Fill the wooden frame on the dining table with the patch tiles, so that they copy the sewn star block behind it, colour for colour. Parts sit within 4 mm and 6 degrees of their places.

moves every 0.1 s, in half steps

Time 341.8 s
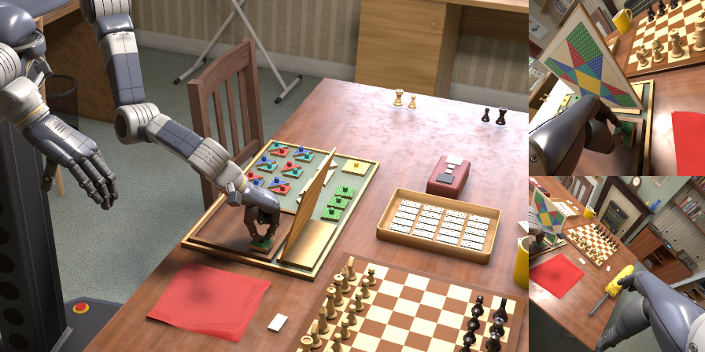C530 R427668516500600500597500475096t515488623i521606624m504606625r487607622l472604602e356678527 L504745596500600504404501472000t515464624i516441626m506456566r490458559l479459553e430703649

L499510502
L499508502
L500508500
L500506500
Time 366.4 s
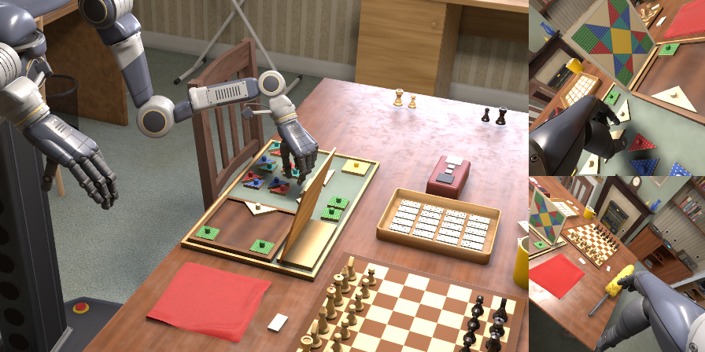C530 R427668516500600500597500475096t515488623i521606624m504606625r487607622l472604602e356678527 L526743659500600500434500575013t515473624i515433625m506457574r490460566l479461560e437713679

L565498572501468498500
L567498573501466498500
L565500569499468497500
L554508557499472497500
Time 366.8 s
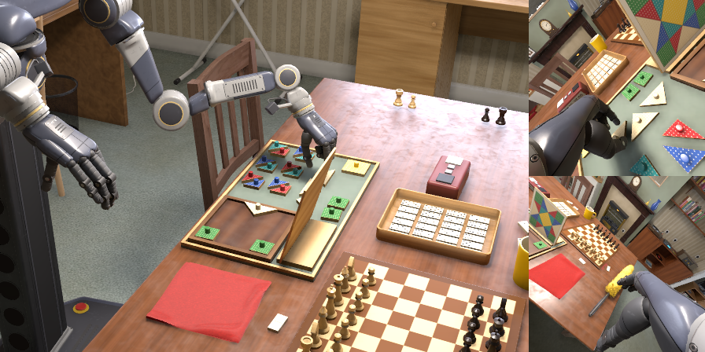C530 R427668516500600500597500475096t515488623i521606624m504606625r487607622l472604602e356678527 L541744674500600500418500557013t515473624i515433625m506457574r490460566l479461560e446709680

L539514542501478498500
L520510525501488498500
hold
L499500502
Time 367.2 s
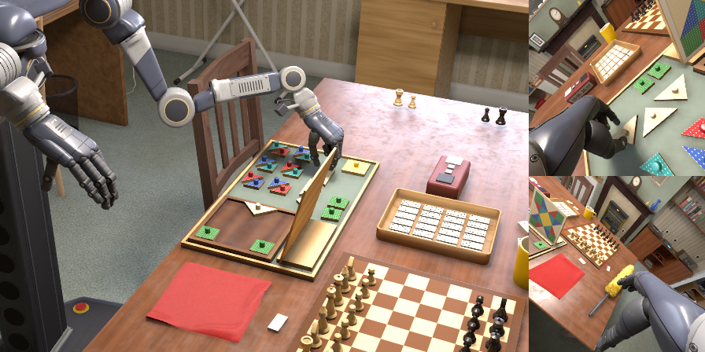C530 R427668516500600500597500475096t515488623i521606624m504606625r487607622l472604602e356678527 L545746678500600500414500550013t515473624i515433625m506457574r490460566l479461560e449708681

L498498499500500500500
hold
L499500502
Lt500496500i500505500
L499510502t500495500
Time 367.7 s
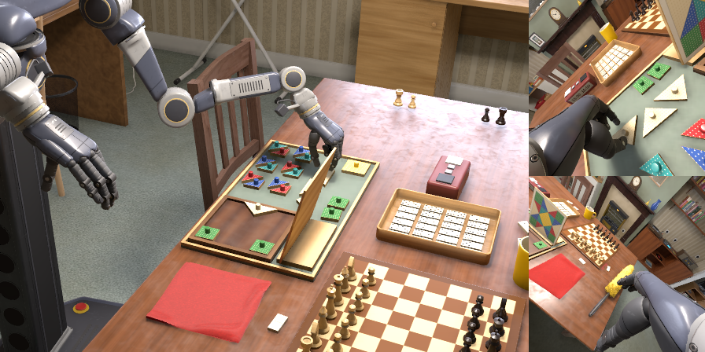C530 R427668516500600500597500475096t515488623i521606624m504606625r487607622l472604602e356678527 L545746678500600500414500550012t515472624i515434626m506457574r490460566l479461560e449708681

L499520502t500495500i501506500
L499522504t500495500i501506500
L499516504t500496500i501506500
L499508502t500496500i501506500
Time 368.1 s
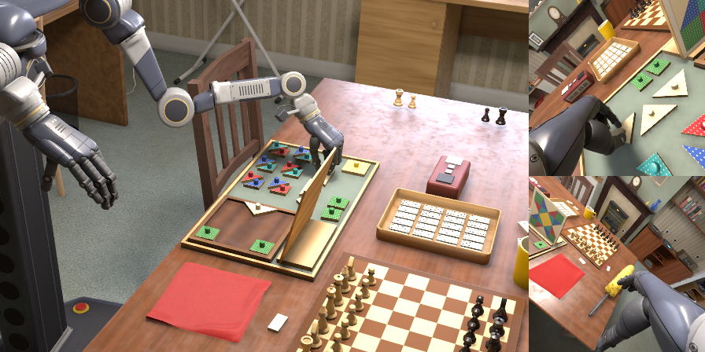C530 R427668516500600500597500475096t515488623i521606624m504606625r487607622l472604602e356678527 L545750678500600500414500550003t515466625i516441626m506456574r490460566l479461560e449708681

Lt500499499i500503499
L497500501t500494498i500506498m500500499r500500498l500500499
Li501507497m500500497r500500497l501500497
Lt501492498
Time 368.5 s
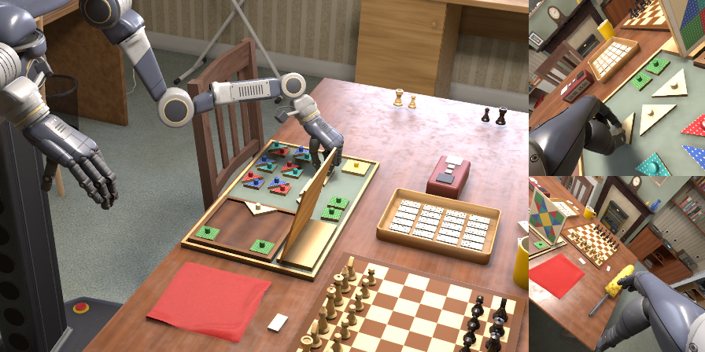C530 R427668516500600500597500475096t515488623i521606624m504606625r487607622l472604602e356678527 L545750678500600500414500550001t515466624i516443626m506456573r490460564l479461558e449708681

Lm500500497r500500497
L499498502m500500497r500500497l500500498
L499486502m500500497l500500498
L498472499
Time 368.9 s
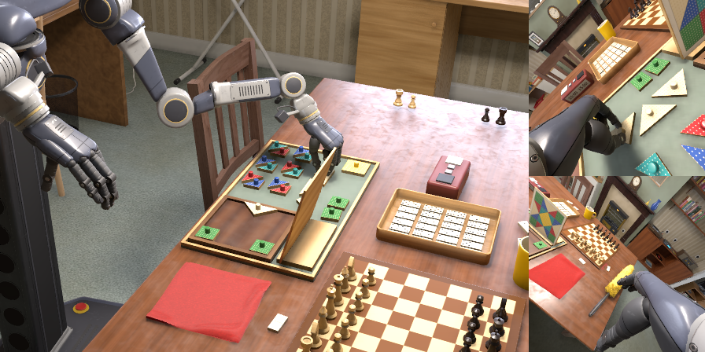C530 R427668516500600500597500475096t515488623i521606624m504606625r487607622l472604602e356678527 L545749678500600500414500550001t515466624i516443625m506456569r490460561l479461555e449708681

L492464487m500500497r500499498l500499498
L484462473
L472470451
L461480429
